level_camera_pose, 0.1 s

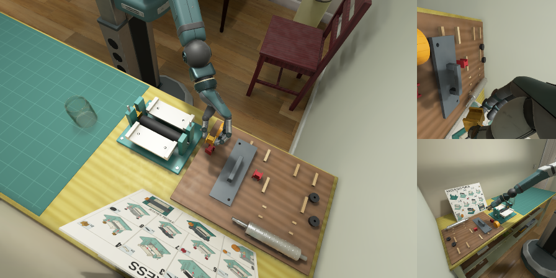R 60 616 323, -28 68 -67, 92 -1 -40, 24, tips 21 32 125, 24 70 127, 4 74 125. Base. Camera 790, 8 89 45, 100 -9 0
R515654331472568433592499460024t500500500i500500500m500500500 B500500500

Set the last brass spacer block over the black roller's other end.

R513654332471568433591498459009t501508498i499492499
